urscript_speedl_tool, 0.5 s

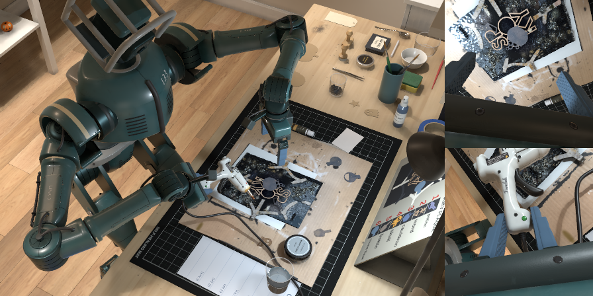R -55 1208 954, 38 72 58, 46 39 -79, 32. L 134 1163 1055, 1 100 1, -30 -1 95, 110. Base. Camera 1345, 0 74 67, 100 0 0

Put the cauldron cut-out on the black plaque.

speedl(in_tool([0.060, -0.072, 0.088, -0.06, 0.04, 0.07]), a=5) # right
rq_move(255) # right
speedl(in_tool([0.019, 0.025, -0.001, -0.01, 0.00, -1.84]), a=5) # left
rq_move(0) # left
set_base([0.000, 0.000, 0.000])
